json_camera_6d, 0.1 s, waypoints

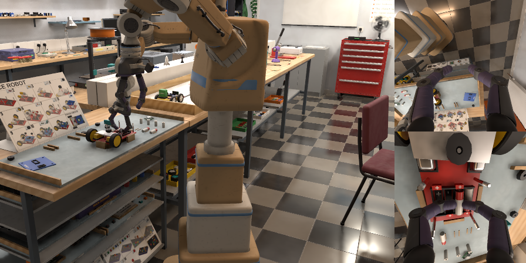R -357 -2 1698, -22 88 42, -85 -39 36, 8, tips 0 -14 130, 0 11 131. L -194 -78 1128, -2 95 32, -58 25 -77, 31, tips 0 24 146, 0 -23 147. Base. Camera 588, 2 -95 -32
{"right": {"position": [-0.357, -0.002, 1.698], "rotation": [-0.482, 0.274, -0.832, -0.847, -0.388, 0.363], "gripper": 0.008, "thumb": [0.000, -0.014, 0.130], "index": [0.000, 0.011, 0.131]}, "left": {"position": [-0.194, -0.078, 1.128], "rotation": [0.814, 0.200, -0.545, -0.580, 0.254, -0.774], "gripper": 0.031, "thumb": [0.000, 0.024, 0.146], "index": [0.000, -0.023, 0.147]}, "base": [0.000, 0.000, 0.000]}

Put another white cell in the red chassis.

{"right": {"position": [-0.358, 0.000, 1.698], "rotation": [-0.483, 0.272, -0.832, -0.846, -0.390, 0.363], "gripper": 0.000, "thumb": [0.000, -0.013, 0.129], "index": [0.000, 0.008, 0.129]}, "left": {"position": [-0.194, -0.078, 1.128], "rotation": [0.815, 0.201, -0.544, -0.580, 0.254, -0.774], "gripper": 0.031, "thumb": [0.000, 0.024, 0.146], "index": [0.000, -0.024, 0.147]}, "base": [0.000, 0.000, 0.000]}
